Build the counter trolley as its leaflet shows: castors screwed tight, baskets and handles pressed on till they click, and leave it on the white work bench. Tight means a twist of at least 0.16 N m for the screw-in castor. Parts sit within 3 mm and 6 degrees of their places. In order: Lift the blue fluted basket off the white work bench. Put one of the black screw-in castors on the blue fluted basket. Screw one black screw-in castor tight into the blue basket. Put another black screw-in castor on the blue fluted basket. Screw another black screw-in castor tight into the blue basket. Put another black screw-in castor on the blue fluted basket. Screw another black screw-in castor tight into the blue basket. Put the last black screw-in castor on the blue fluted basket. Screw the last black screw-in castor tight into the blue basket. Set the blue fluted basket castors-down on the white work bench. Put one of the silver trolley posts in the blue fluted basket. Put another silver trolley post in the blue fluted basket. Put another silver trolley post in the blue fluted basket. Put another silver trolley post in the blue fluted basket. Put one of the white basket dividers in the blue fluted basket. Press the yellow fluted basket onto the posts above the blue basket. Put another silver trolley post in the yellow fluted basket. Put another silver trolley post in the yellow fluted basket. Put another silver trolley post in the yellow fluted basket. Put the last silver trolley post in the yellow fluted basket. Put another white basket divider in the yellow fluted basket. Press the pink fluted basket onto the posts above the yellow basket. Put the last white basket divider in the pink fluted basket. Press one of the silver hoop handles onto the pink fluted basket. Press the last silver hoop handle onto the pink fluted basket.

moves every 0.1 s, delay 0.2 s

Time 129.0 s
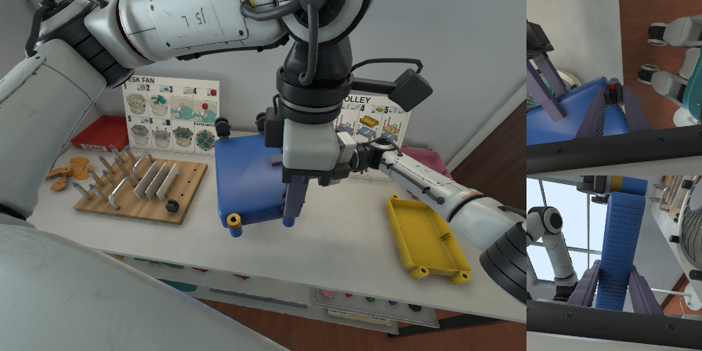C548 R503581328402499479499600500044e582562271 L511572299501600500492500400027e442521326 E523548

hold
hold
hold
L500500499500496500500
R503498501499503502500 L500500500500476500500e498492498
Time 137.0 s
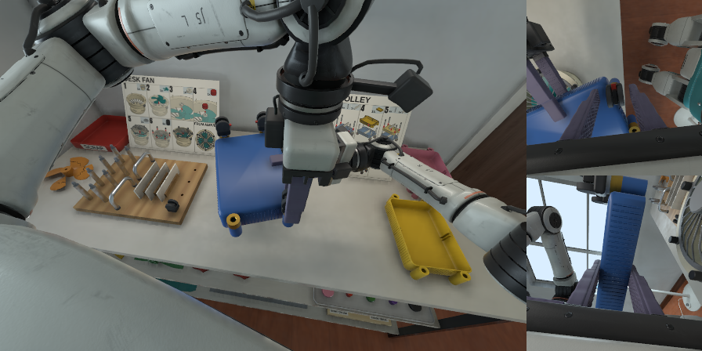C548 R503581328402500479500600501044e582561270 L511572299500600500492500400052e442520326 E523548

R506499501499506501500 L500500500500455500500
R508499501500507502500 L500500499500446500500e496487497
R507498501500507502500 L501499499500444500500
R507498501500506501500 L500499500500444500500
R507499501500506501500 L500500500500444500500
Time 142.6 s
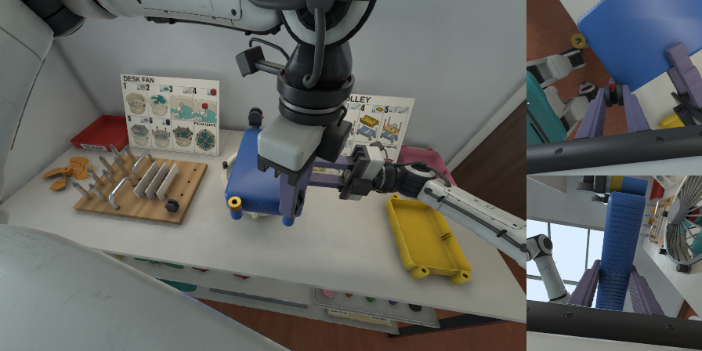C548 R512580329401498510498600501044e604564254 L511572299501600500564500577027e439505321 E523548

R493500500500493500500 L500499500501556501500
R492500500500493500500 L500500500501557501500e504509503
R493500499500494500500 L500499500501557501500
R493499499500494500500 L500499500501556500500
R492500499500493500500 L500499500501556500500
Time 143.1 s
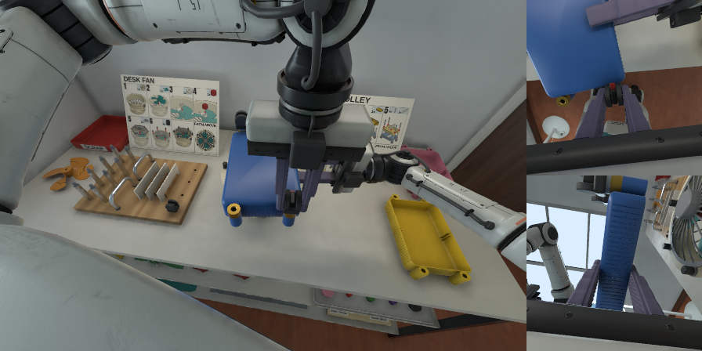C548 R508581329400499496499600501044e596563262 L511572299500600499598500480027e440512324 E523548

R492500499500493500500 L500499500501556500500e504508502
R493500499500495500500 L500499500500551500500
R495499499501496501500 L500499500500542500500
R496499499501497501500 L500500500501531500500
R497499499501498501500 L500500500501522500500
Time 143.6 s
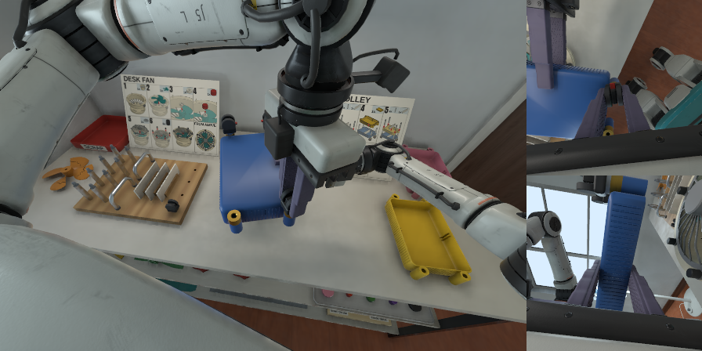C548 R504580328401499483499600500044e586562269 L511572299500600499532499405027e442519326 E523548

R497499499500498501500 L501499499500516500500
L501499499500511500500
L501499500500507499500
R499500500501500500500 L501499500500505499500
hold
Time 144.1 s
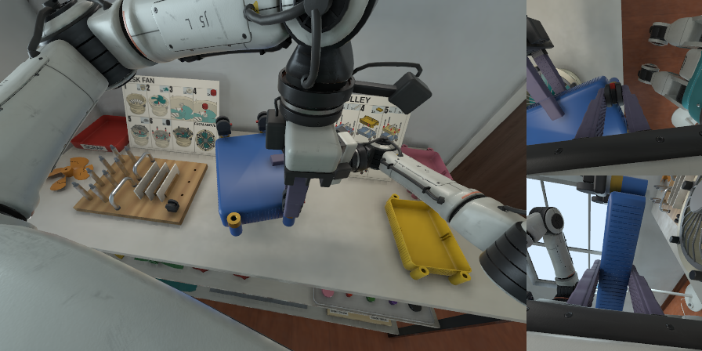C548 R503580328402499479499600500044e581561271 L511572299499600500493500400027e443521326 E523548

L501499499
L501499499500502500500
R498499499
hold
L501499499500501499500
L501499499500499499500
L501499499500498500500
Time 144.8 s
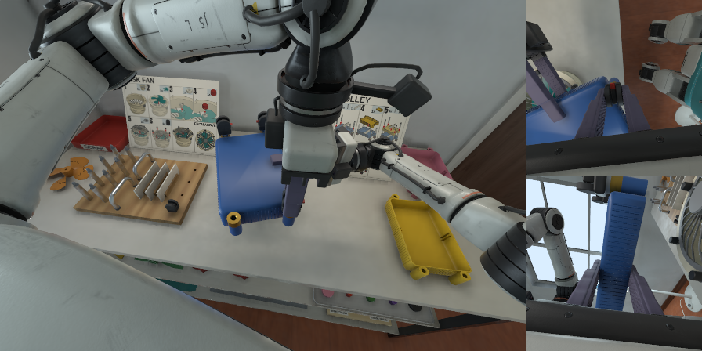C548 R503581328402499480499600500044e582561271 L511572299500600500490500401027e443521326 E523548

hold
L500499500500499500500
hold
hold
L501500500500499500525
hold
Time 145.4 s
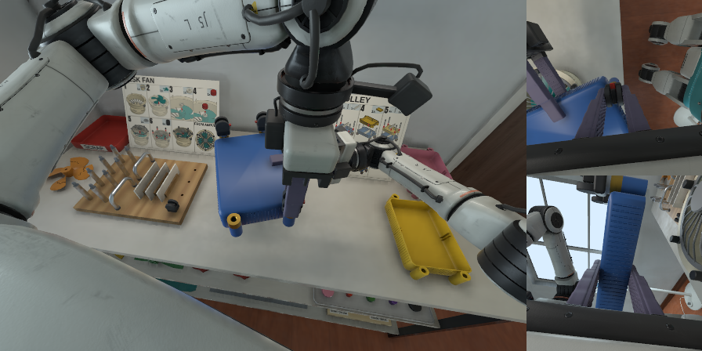C548 R503580328402499478499600500044e581561271 L511572299500600500492500400027e443521326 E523548

hold
L500499500
hold
L500500500500500500500
hold
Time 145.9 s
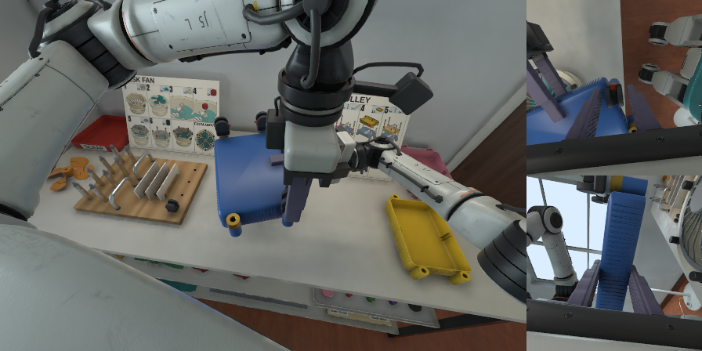C548 R502581328402500479499600501044e581561271 L511572299500600500492500400052e443521326 E523548

R500499499499499501500
L499496499
L499490499
L500479500500499500500e500486497
L499466501500498500500e500479495
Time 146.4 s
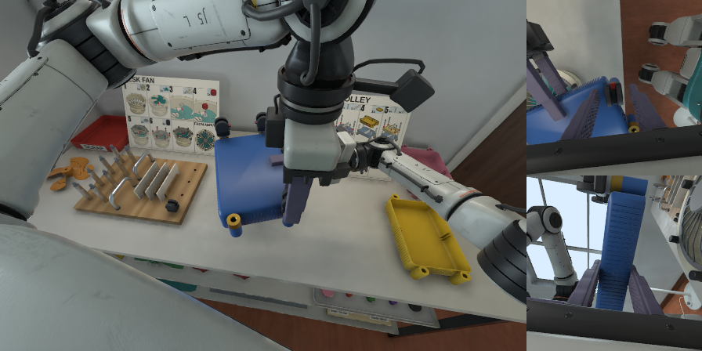C548 R502581328402499478499600500044e581561271 L511571299500600500492500400052e443521326 E523548

L489472506500491500500
L472495514500479500500
R501500501500501501500 L461514519500470500500
R503501501500503501500 L459523520500467500500
R511508501500507501500 L462527519500465500500
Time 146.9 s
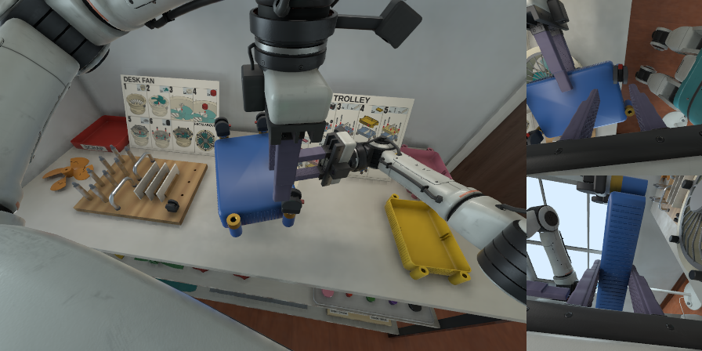C548 R502581328402499478499600500044e581561271 L503562303500600500515500401052e436515325 E523548

R521519501500511501500 L463528518500464501500e455512489
R528524501500515502500 L465527517500463501500
R531520500500517502500 L467526517500463500500
R533514498500517501500e539506462 L467526516500464500500
R534508496500517501500e536502461 L468526516500464501500
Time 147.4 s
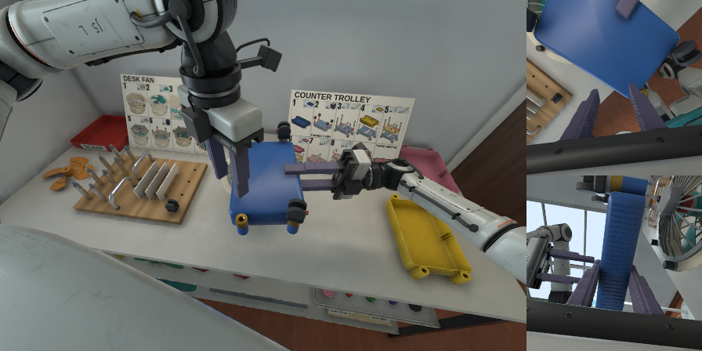C548 R512589329400499499499600500044e594566262 L482576314500600500575500434052e411523320 E523548

R534502494500517501500e533502457 L469526516500463501500
R533497492500517501500e530501455 L469526515501463500500
R530491487500516501500e528498452 L469526515501464500500
R524484481500516501500 L469526515500464500500
R517478477501516501500 L469526516500463500500
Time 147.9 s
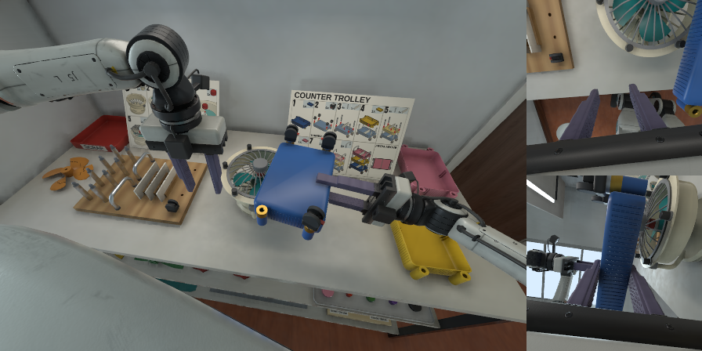C548 R531592326406499534499600500044e614568238 L464591323500600500600500498052e392531310 E523548

R510475474501515501500 L468527515501463500500
R504478477501511501500 L467528516501464501500
R500485484501506501500 L467529517500464501500
R499492492501502501500 L466529518500464500500
R499497497 L465530518501464500500
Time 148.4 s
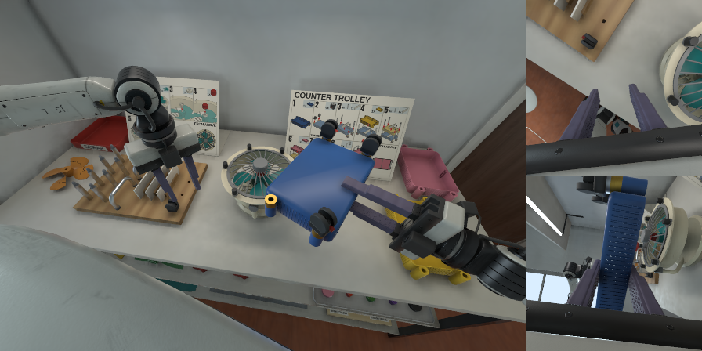C548 R539581315420500560500600500044e625563211 L447607331500600500577500564052e381536299 E523548

L465530517501467500500
L467528517501470500500
R499498500501500501500 L473523514501477500500
L482516509500485500500
L490508505500492500500
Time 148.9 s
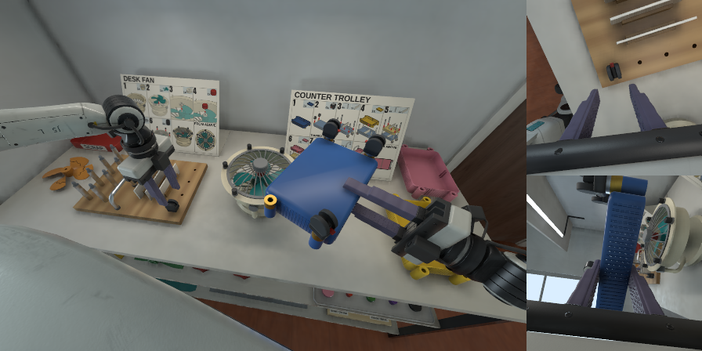C548 R538580313420500561500600500044e625563208 L428623341500600500524500597052e375538291 E523548

hold
L499500500
hold
hold
L501507500501500501494
L501515499
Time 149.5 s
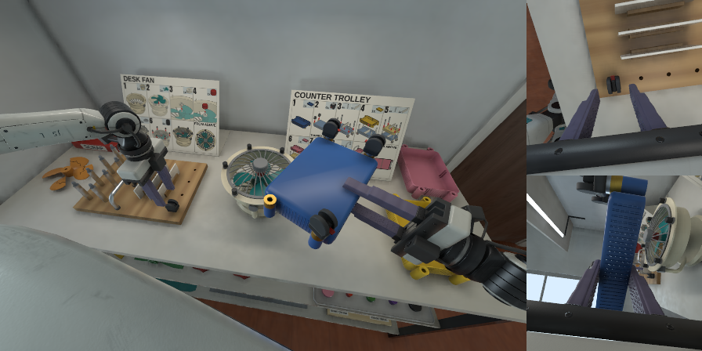C548 R538580313421499561499600500044e625563208 L424626343500600500514500599052e375538290 E523548

L501524499
R500499500 L500530500
L500526500
L500518499
L499508500
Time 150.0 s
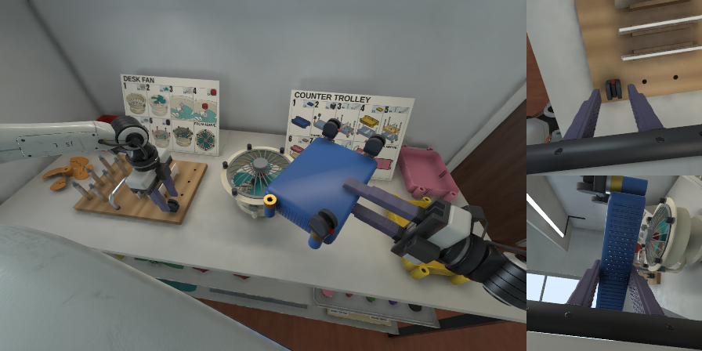C548 R538580313421499561499600500044e625563208 L424636343499600500514500599046e377540292 E523548

hold
hold
hold
L500500500500500500470
hold
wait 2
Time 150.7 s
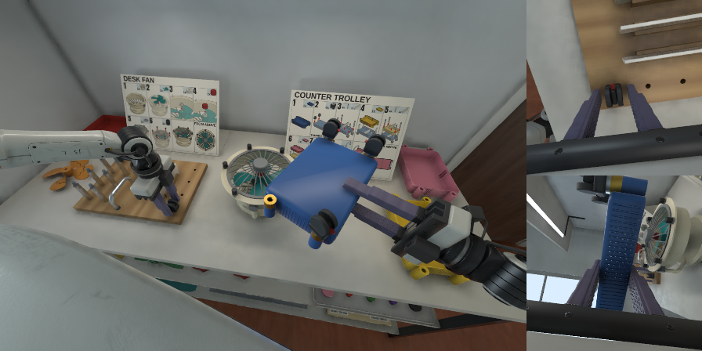C548 R538580313421499561499600500044e625563208 L424641343499600500514500599046e377541293 E523548

hold
hold
L501496500
L501489500
L504479498500495500500
L512468493500486500500
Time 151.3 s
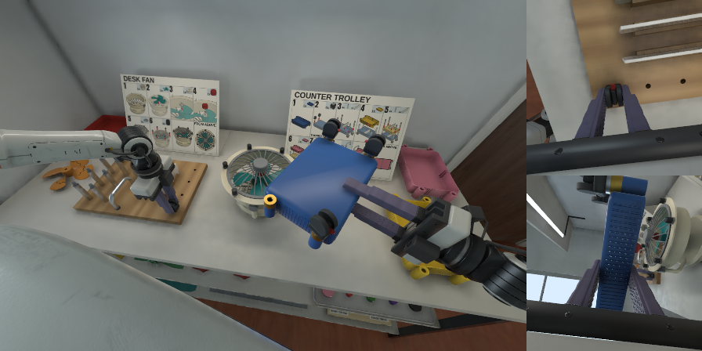C548 R538580313421499561499600500044e625563208 L424640343499600500514500599027e377541293 E523548

L521462489500479500500
L527461486500474500500e501493503
L530462484500471500500e503494507
L532464484500469500500e507495512
L533466483499468500500e510496515
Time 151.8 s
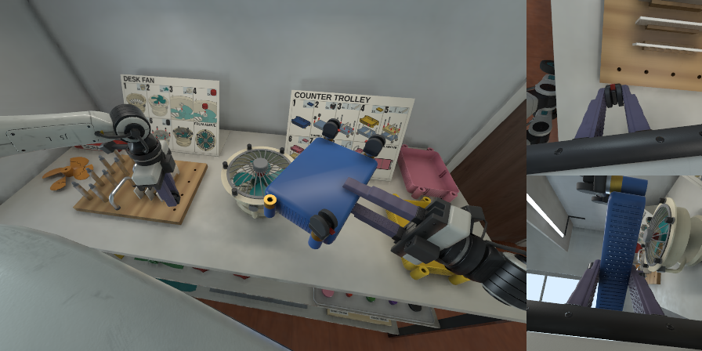C548 R538581313421499561499600500044e625563208 L433623338499600501485499599027e376539292 E523548

L532467484499468499500e512496516
L531469484500468499500e514495518
L531469484500468500500e517493519
L532470484500468500500e519490521
L531471484500467499500
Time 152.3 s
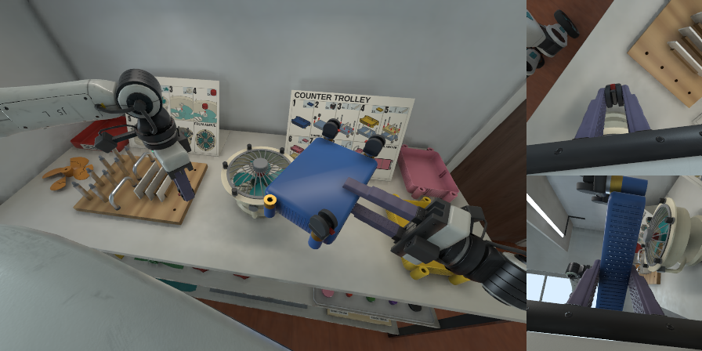C548 R538581313421499561499600500044e625563208 L450604329500600501431499573027e382536299 E523548

L531471484500467499500
L531471484499468500500
L532470484499468500500
L532470484500468500500
L533470483500468499500
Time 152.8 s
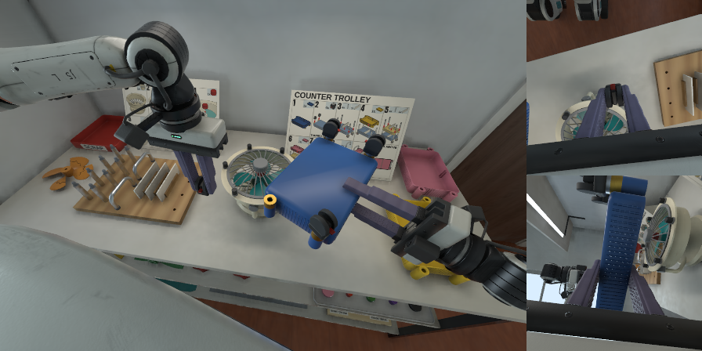C548 R538580313421499561499600500044e625563208 L468587321499600501402499519027e394530311 E523548

L533469483500467499500
L534468483500468500500e537470510
L535467482500469500500
L535468482500471499500
L533469483500474499500e533467497
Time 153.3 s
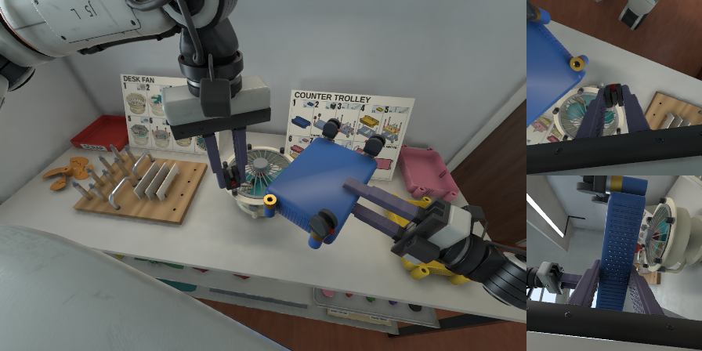C548 R538580313421499561499600500044e625563208 L486570311499600500409499459027e414517320 E523548

L527475486500480499500e525467492
L518483491500487499500e516475491
L509491495500493500500e507485493
L504496498e502493497
L501499500
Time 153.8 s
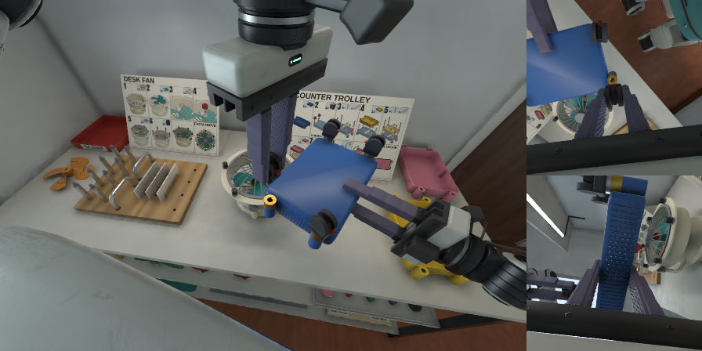C548 R538581314421499561499600500044e625563208 L502556304499600500434500425027e430500318 E523548

hold
hold
hold
L499506500500500499500
L499513500
L499520501
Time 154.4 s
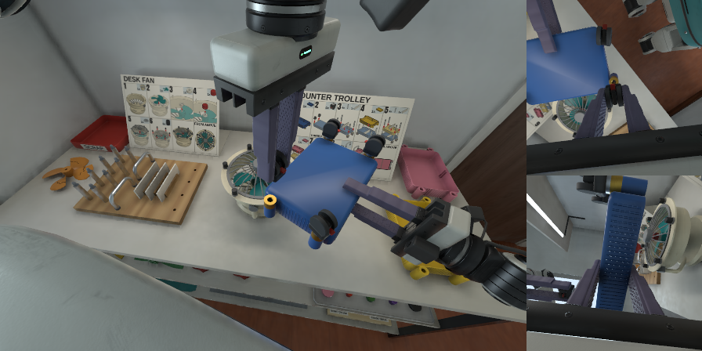C548 R538581313421499561499600500044e625563208 L503555303499600500435500424027e431498317 E523548

L500525502
L500525501499499499500
L499521501
L499515500
L500510500
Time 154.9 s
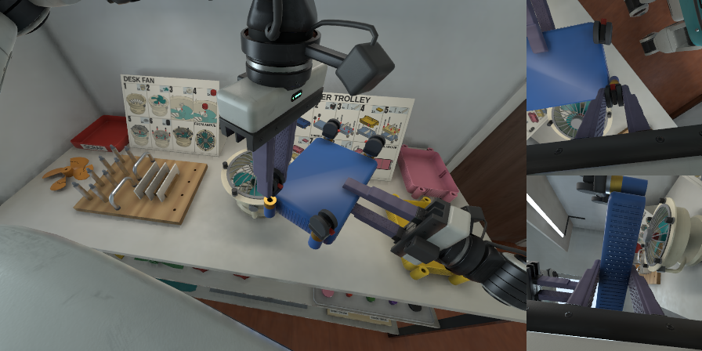C548 R538581313421499561499600500044e625563208 L503566304500600500436500423027e429504320 E523548

L500506500
L500504500
R499498499501500501500
R499497500 L500502500501504501500
R498497503501497502500 L500501500501522501500
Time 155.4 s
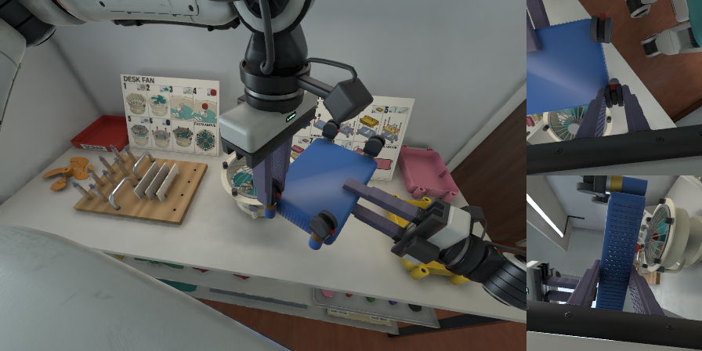C548 R538581313421500561500600500044e625563208 L502571304502600499436500423027e428506321 E523548

R497497507501494502500 L500501499501542501500
R497497508500493502500 L500501500500551501500
R496498508500494502500 L500501500500553501500
R496498507500494501500 L500502500501553501500e503509504
R496498507500494501500 L500502500501553501500
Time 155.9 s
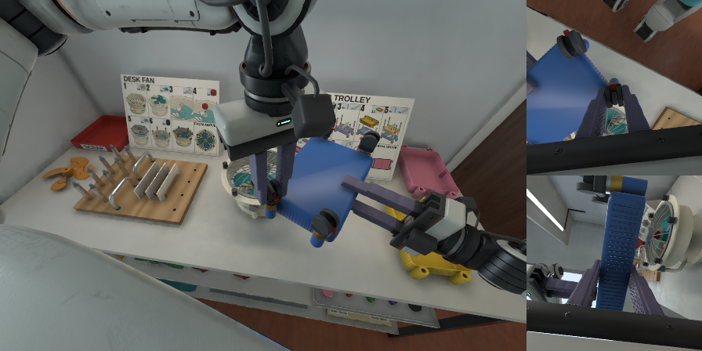C548 R538581316416499555500600501044e625563213 L503571303502600500406501466027e429510322 E523548

R495498507500494501500 L500501500500553501500
R494498507500494501500 L500501500500553501500
R494498508500494501500 L500501501500552501500
R494498507500494501500 L500501500500552501500
R494498507500494501500 L500502500500553501500e504507502
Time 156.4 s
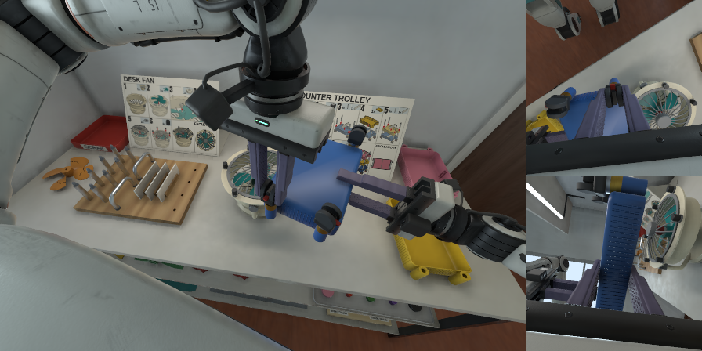C548 R536581320410500544500600501044e623562222 L502571303502600500420501560027e430516324 E523548

R494498507501494501500 L501502500501553501500
R494497507501494501500 L501501501500553501500
R494498507500494501500 L500501500500553501500e501502501
R493498507500494501500 L500501500500553501500e500498500
R493498507500495502500 L500501500500553501500
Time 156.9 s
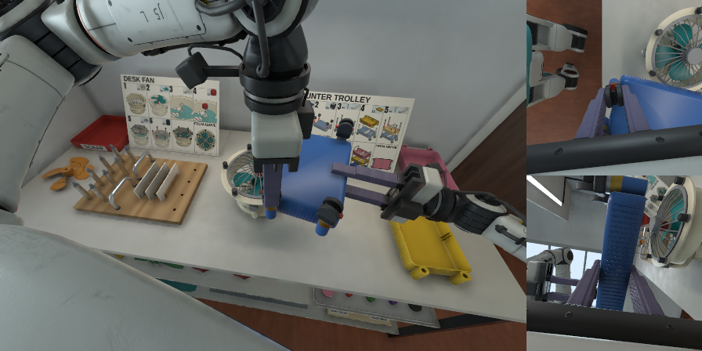C548 R534581324405499532500600501044e620562233 L502571304501600500507500600027e432520326 E523548

R493498507500495501500 L501501500500552501500e503500500
R494498507500494501500 L501501501500552501500e501496499
R493497507500494501500 L500501500500553501500
R493498506500495501500 L500501500499553501500e502500500
R493498506500495501500 L500500500499553501500e500496499
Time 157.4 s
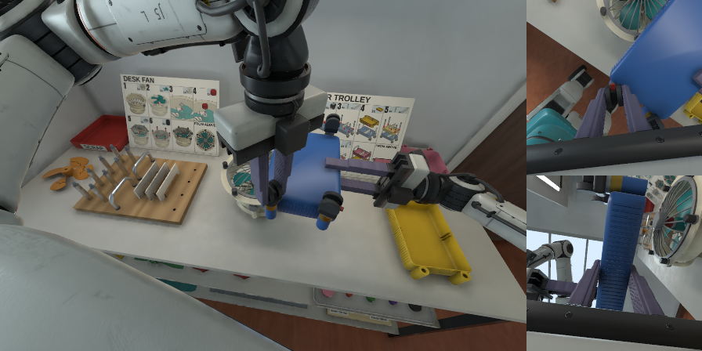C548 R531581328402499520500600501044e614562243 L502571304501600501588499548027e431519325 E523548

R493498506500494501500 L500499500500552501500
R492498506500494501500 L500499500500552501500e503499500
R492499506500495501500 L500499500500552501500e502495499
R493499506500495501500 L500498500500552501500
R493499506501494500500 L501498500500552501500
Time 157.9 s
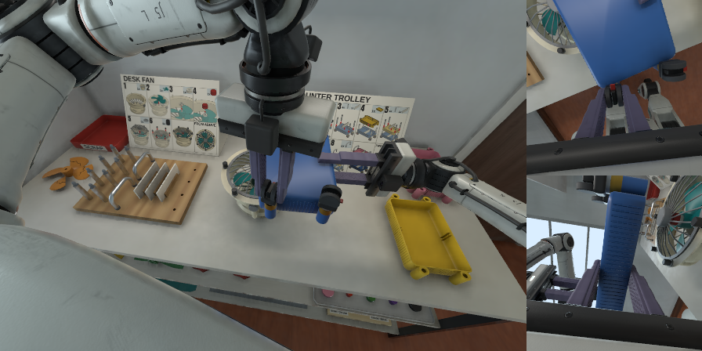C548 R528580331400499508499600500044e606562254 L502571304501600500588499452027e432519325 E523548

R493500506501494500500 L501499500500552500500e504508502
R493501505501495500500 L500498500500549500500
R495501503501497500500 L500498500500530500500
R498501501 L501499500500510500500
hold
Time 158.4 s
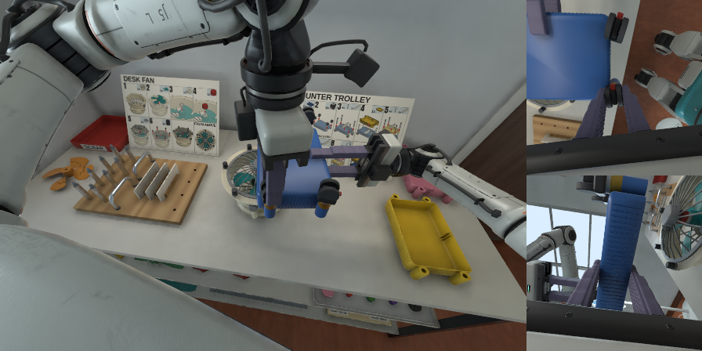C548 R524580334400498496498600500044e594561264 L502570304501600500509500400027e433523326 E523548

L501499500500500500500
L500499500500500500525
hold
hold
hold
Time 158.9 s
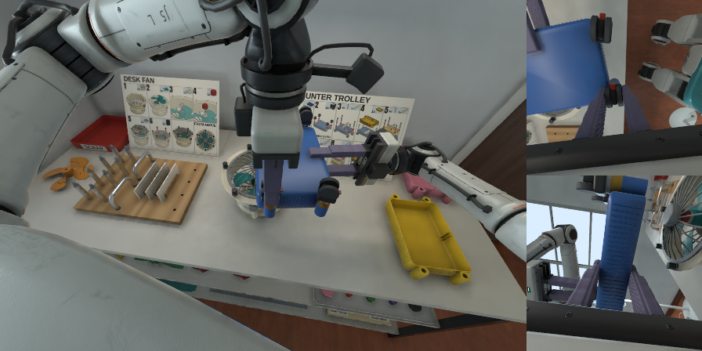C548 R524580334400498495498600500044e592561265 L502570304501600500500500400027e433523326 E523548

L500500500
hold
R501499500499501501500 L500501500500496500500
R504499498499503501500 L500502500500476500500
R506499496500506501500 L500503500500455500500
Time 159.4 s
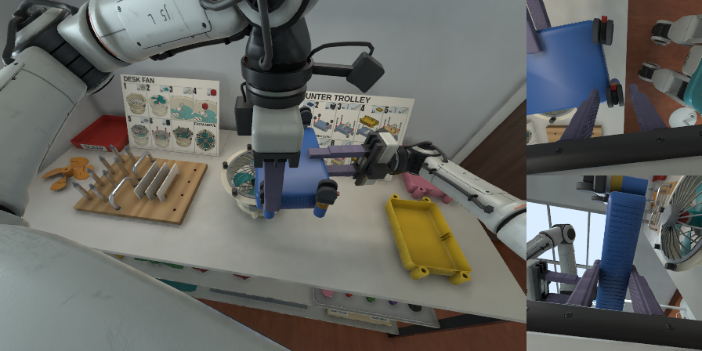C548 R524581334400500495499600501044e593561265 L503570304501600500501500400052e433523326 E523548

R507499494500507502500 L500501499500445500500e496488497
R507498493500507502500 L500500499500444500500
R507498493500506501500 L499500500499444500500
R507499494500506501500 L499500500499444500500
R507499493500506501500 L500500500500444500500e496486496
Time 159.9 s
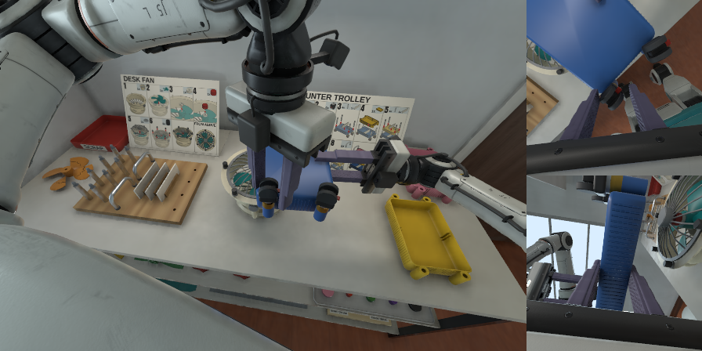C548 R527580332400499507499600500044e604562256 L502571304500600500578500437052e432519325 E523548

R506498493500506501500 L500500500500444500500
R506498493501506501500 L500499499500444499500
R506499493501506502500 L499499500500444499500
R506499493500506502500e513498481 L499500500500444500500e497488496
R505499492500506501500e512497481 L500500499500444500500
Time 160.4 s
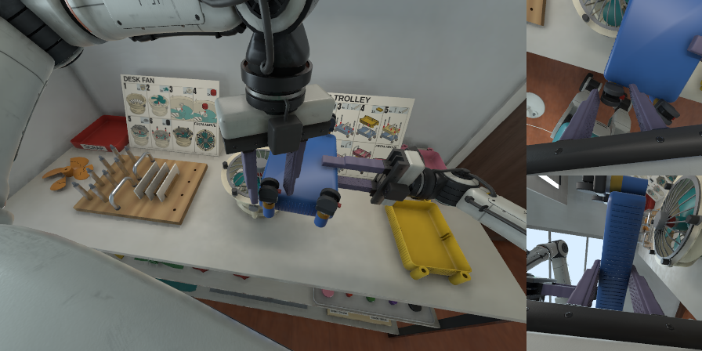C548 R530581328402499520500600500044e613562245 L502571304501600500592499539052e430513323 E523548

R505499492500506501500 L500500499500444500500
R505499492500506501500 L500500499499444500500
R505499492501506501500 L500500500500444500500e498486494
R505498492501506501500 L500499500500444500500
R505498492500506501500 L500499499500444500500
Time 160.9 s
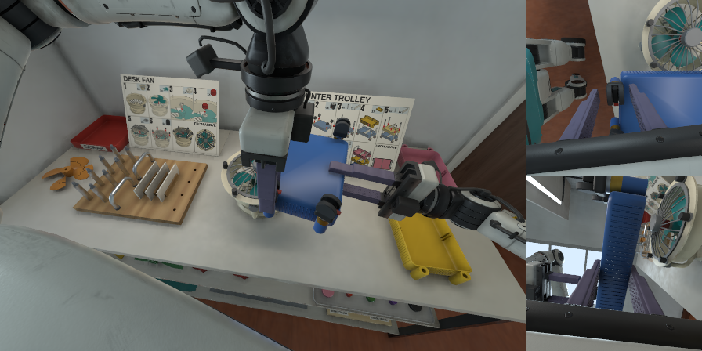C548 R533581324406499533499600500044e619562234 L502571304500600499509501600052e429507321 E523548

R504498492500506501500 L500500500500444500500
R503499491501506501500 L500500499500444500500e499485492
R504499491501506501500 L500500499500444500500
R504499491501506501500 L500499500501444500500
R503499492501506501500 L501500500500444500500
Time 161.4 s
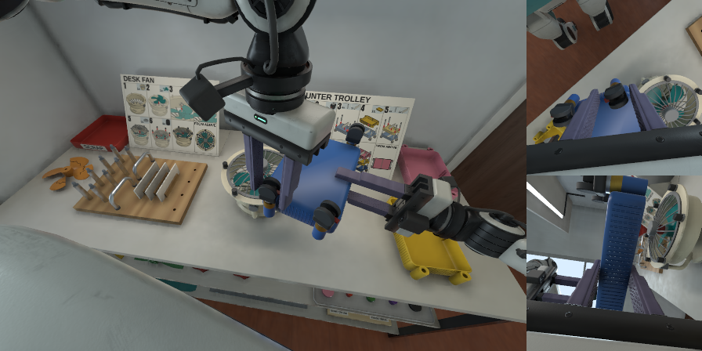C548 R536580320411499545499600500044e623562223 L502571304500600499417501556052e428499317 E523548

R502499492500507501500 L501500500500444500500e501484490
R503499491500507501500 L500500500500444500500
R503498490501506501500 L500499499500445500500
R502498492501505501500 L500500500500449500500
R501499495501503501500 L500500500500468500500
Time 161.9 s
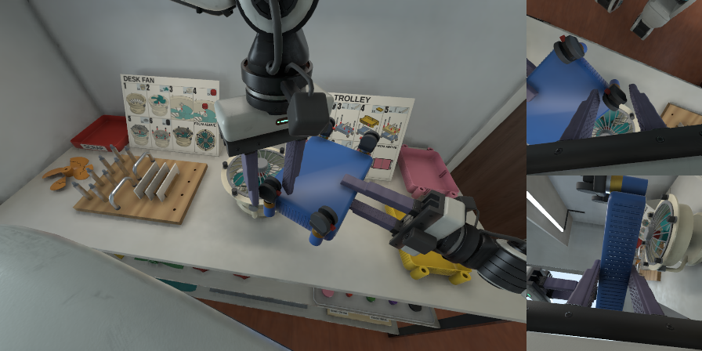C548 R538580315418499557499600500044e625562212 L502571304501600500412500453052e428491312 E523548

L500500500500489500500
hold
hold
L500499500500500500464
hold
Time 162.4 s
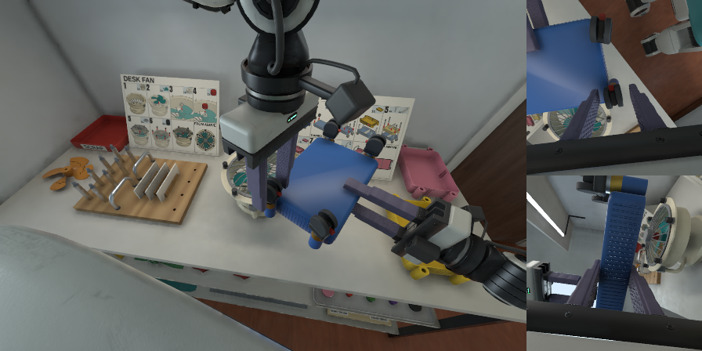C548 R538580313420499560499600501044e625563208 L502571304501600500436500423052e429488310 E523548

hold
hold
hold
R500499500501501501500
R500499501 L500501499500504500500
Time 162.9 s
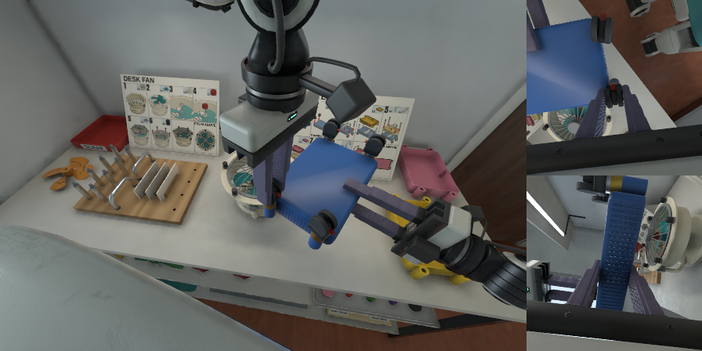C548 R538580313420499560499600501044e625563208 L503571304501600500436500423027e429488310 E523548

R499498504501498501500 L500500499500524500500e500504503
R498498508500495501500 L500500499500545500500
R497499510500494501500 L499501500500554500500
R496499509500494501500 L499501500500556500500
R496498508500494501500 L500500500500556500500
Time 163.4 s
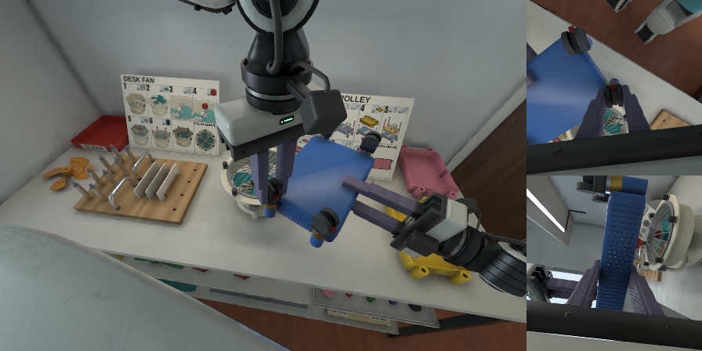C548 R538580315417499555499600501044e625563211 L502571304501600500408501460027e429490311 E523548

R497498508501494501500 L500500500500556500500e501513508
R496499508500494501500 L500501500500556501500
R495499508500494500500 L500501500500556500500
R495498508500494500500 L500501500500556500500
R494498508500495500500 L500500501500556501500e502512507
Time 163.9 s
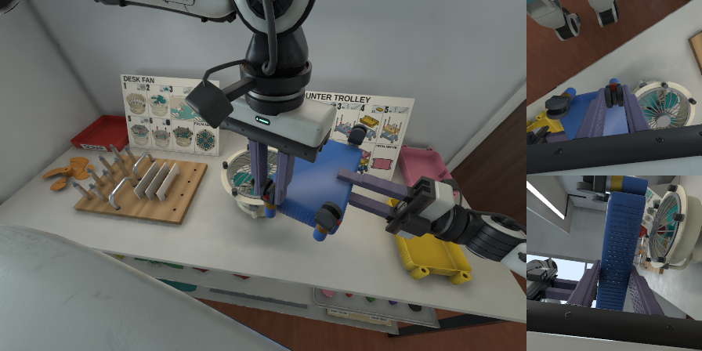C548 R536581320410498543499600501044e623563222 L502571304501600500421501561027e428498317 E523548

R494499508500494501500 L500500500500556501500
R494499508501494501500 L501501500500556501500
R494499508500495500500 L501501500500556500500e503511505
R494498508500495500500 L501500500500556500500
R493498508500494500500 L501500500500556500500
